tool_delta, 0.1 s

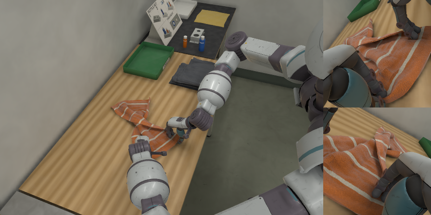R 64 1113 916, -6 100 4, -72 -7 69, 39, tips 21 23 154, 29 82 155, 6 84 154. L -86 1113 802, -1 100 8, 15 9 -99, 0, tips 22 -45 154, 33 -62 155, 7 -60 153. Base. Camera 1136, 0 70 71, 100 0 0

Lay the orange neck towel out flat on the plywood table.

R499508505499500500489t500506500i500495500m500495500 L499501502500500500500t502474490i496517493m500505498 B500500500
